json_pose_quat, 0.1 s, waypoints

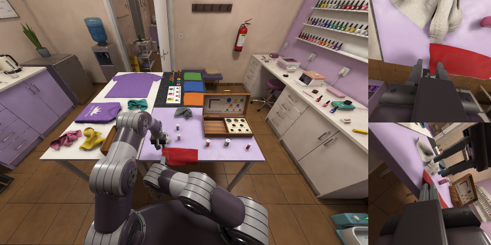R 449 113 828, 98 -6 -17, 14 -34 93, 6. L 515 129 870, 1 0 -100, -6 -100 0, 37. Base. Camera 24 -3 1604, 70 -5 -71, -6 -100 0
{"right": {"position": [0.449, 0.113, 0.828], "rotation": [0.389, 0.639, 0.421, 0.514], "gripper": 0.006}, "left": {"position": [0.515, 0.129, 0.870], "rotation": [0.000, 1.000, -0.031, 0.003], "gripper": 0.037}, "base": [0.000, 0.000, 0.000]}

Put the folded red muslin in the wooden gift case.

{"right": {"position": [0.449, 0.113, 0.830], "rotation": [0.373, 0.651, 0.398, 0.528], "gripper": 0.001}, "left": {"position": [0.511, 0.127, 0.867], "rotation": [0.001, 0.999, -0.031, 0.007]}}
